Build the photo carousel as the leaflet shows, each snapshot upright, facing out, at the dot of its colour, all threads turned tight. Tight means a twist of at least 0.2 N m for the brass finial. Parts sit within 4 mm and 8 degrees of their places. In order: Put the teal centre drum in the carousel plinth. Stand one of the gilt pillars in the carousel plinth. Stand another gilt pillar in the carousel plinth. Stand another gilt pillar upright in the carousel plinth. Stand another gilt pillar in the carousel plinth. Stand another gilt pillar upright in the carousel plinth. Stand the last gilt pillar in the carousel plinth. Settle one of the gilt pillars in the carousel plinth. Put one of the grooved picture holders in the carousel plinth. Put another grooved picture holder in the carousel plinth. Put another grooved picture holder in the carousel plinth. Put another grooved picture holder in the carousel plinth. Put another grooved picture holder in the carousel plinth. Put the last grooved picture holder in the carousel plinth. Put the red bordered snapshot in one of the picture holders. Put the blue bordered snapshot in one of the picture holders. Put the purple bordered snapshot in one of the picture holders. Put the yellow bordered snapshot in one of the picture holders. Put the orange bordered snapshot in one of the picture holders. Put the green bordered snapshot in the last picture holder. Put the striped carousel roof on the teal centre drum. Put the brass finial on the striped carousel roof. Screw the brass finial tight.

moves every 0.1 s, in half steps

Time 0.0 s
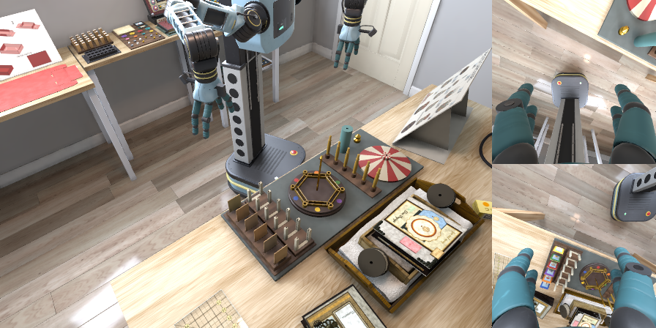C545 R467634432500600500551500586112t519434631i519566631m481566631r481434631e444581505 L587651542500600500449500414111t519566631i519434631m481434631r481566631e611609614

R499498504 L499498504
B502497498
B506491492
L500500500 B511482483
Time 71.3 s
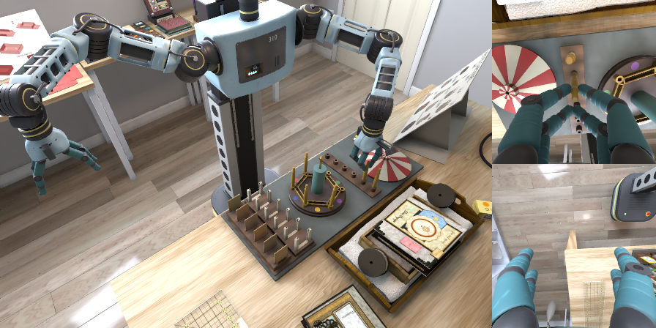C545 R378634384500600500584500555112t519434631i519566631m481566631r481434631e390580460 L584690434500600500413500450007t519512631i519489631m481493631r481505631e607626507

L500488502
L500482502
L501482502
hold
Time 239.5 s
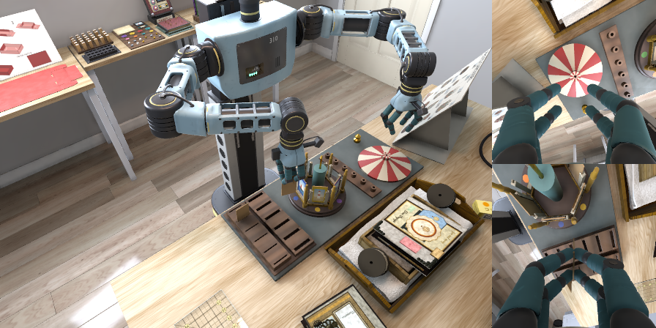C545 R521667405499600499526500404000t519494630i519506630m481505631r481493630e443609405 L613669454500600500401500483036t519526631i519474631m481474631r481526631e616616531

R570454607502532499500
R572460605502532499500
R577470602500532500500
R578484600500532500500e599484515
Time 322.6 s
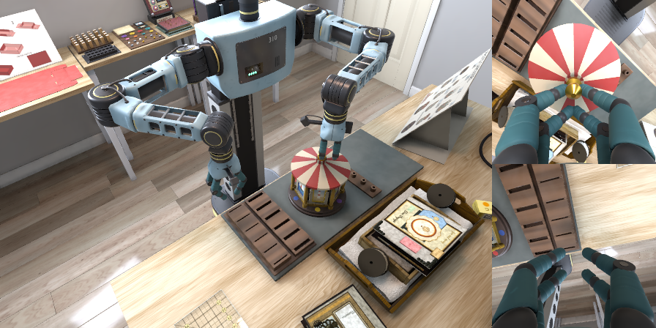C545 R474671396500600500409500458022t519481631i519519631m481519631r481481631e403611423 L550665421499600500531500595011t519513629i519486629m481494630r481503630e592614486

hold
hold
hold
L501502502t499481490i501530482m500531478r500469477
Lt500493497i500511495m500512494r500488494
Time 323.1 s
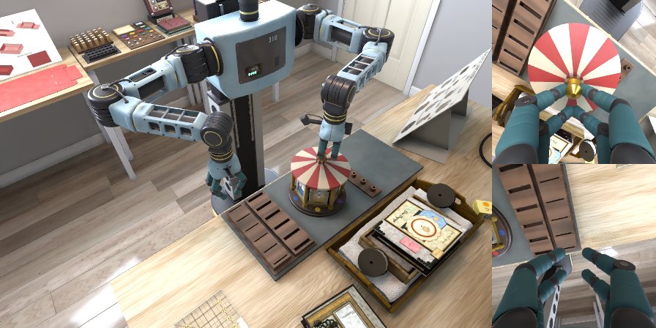C545 R474671396500600500409500458022t519481631i519519631m481519631r481481631e403611423 L550665421500600500536500593011t519513629i519486629m481494630r481503630e591613485

L501500502t500501500i500499500m500499500r500501500
L501500504500496500500t500503500i500497500m500497500r500503500
L504500507500472500500t500505500i500495500m500495499r500505499
L505498512500444500500t500508501i500492501m500489500r500514500
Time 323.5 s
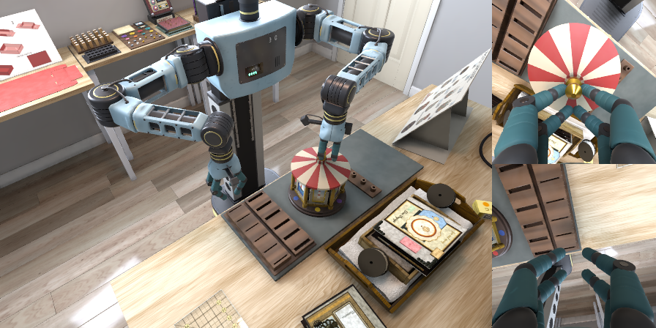C545 R474671396500600500409500458022t519481631i519519631m481519631r481481631e403611423 L550665421500600500532500595017t519516629i519483629m481491630r481507630e591613486

L504498517500410500500t500510502i500491502m500489501r500514501
L500498523500386500500t500504502i500494502m500491501
L496500526500372500500t500499501i500501501
L494500525500366500500r500503500
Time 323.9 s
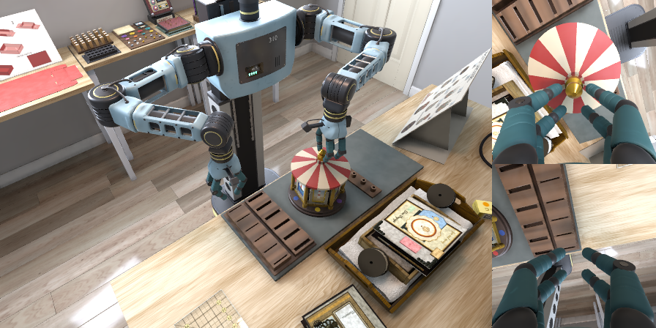C545 R474671396500600500409500458022t519481631i519519631m481519631r481481631e403611423 L550665424500600500473500596031t519523631i519476631m481480631r481519631e593614487

L488500522500364500500
L485498519500364500500
L482498514500364500500
L481498512500364500500
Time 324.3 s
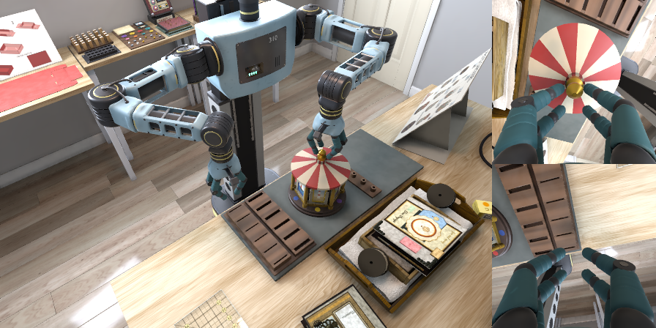C545 R474671396500600500409500458022t519481631i519519631m481519631r481481631e403611423 L548665427500600500412500548026t519521631i519479631m481479631r481521631e594614488

L480500507500364500500
L478500505500364500500
L478500498500364500500
L479498495498364500500
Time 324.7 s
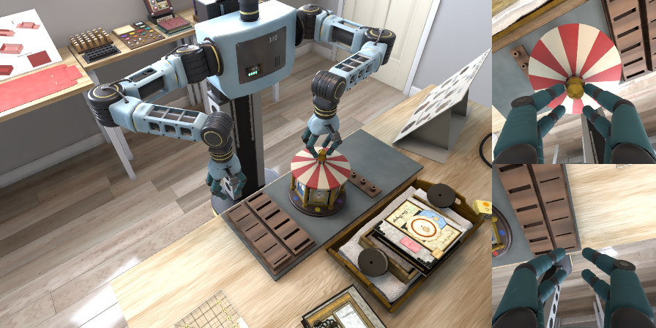C545 R474671396500600500409500458022t519481631i519519631m481519631r481481631e403611423 L544665427500600500405500470026t519521631i519479631m481479631r481521631e592614486

L482498489498364500500
L485498488498364500500
L489498485500364500500
L492500482500364500500
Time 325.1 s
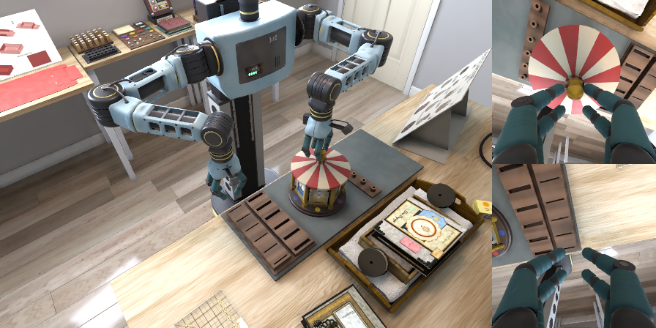C545 R474671396500600500409500458022t519481631i519519631m481519631r481481631e403611423 L541665425500600500455500411026t519521631i519479631m481479631r481521631e590615484

L497500481500364500500
L501500480498364500500
L505498481498364500500
L508498484498364500500
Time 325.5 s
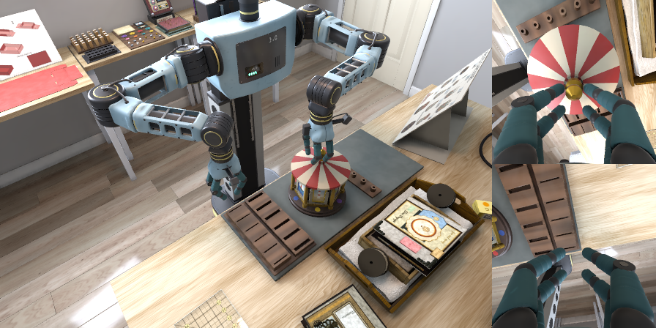C545 R474671396500600500409500458022t519481631i519519631m481519631r481481631e403611423 L541665421500600500533500406026t519521631i519479631m481479631r481521631e587615482

L514498485500364500500
L518500488500366500500
L520500493500366500500
L522500495498364500500e503510503
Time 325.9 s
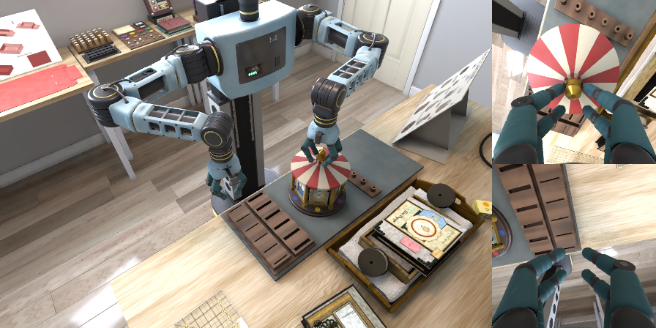C545 R474671396500600500409500458022t519481631i519519631m481519631r481481631e403611423 L543665418500600500591500458026t519521631i519479631m481479631r481521631e586615482

L522498502498364500500e505514503
L521498505500366500500e507514506
L518498509500382500500e510508509
L515500508500404500500
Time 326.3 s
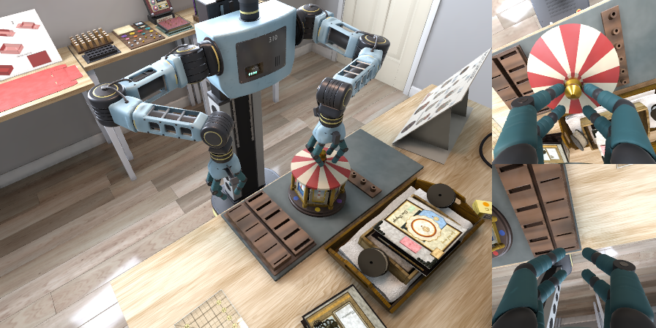C545 R474671396500600500409500458022t519481631i519519631m481519631r481481631e403610423 L547664418500600500597500526026t519521631i519479631m481479631r481521631e588617483

L511500507500440500500
L505498505500470500500
hold
hold
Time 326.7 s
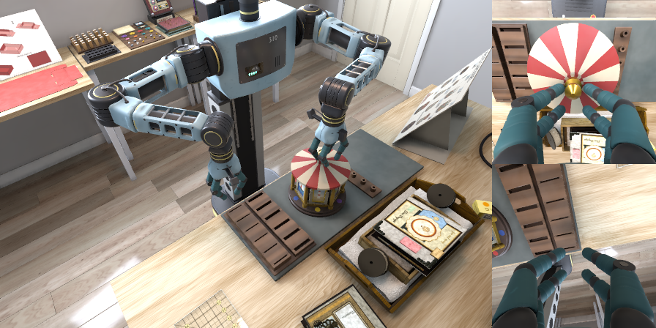C545 R474671396500600500409500458022t519481631i519519631m481519631r481481631e403610423 L548665419500600500582500558026t519521631i519479631m481479631r481521631e588617483

L501500502
hold
Lt500495500i500505500m500505500r500495500
hold
Lt500495500i500502500m500505500
Lt500495500i500499500m500505500r500495500
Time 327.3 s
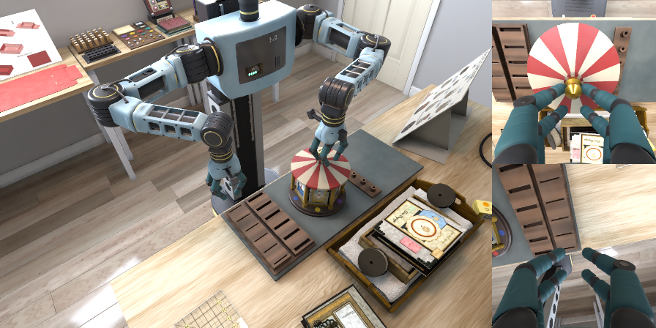C545 R474671396500600500409500458022t519481631i519519631m481519631r481481631e403610423 L548665418500600500582500558020t519517631i519481631m481483631r481517631e588617483

Lt499500500m500505500r500495500
Lm500505500r500495500
Lm500505500r500495500
Lm500505500r500495500
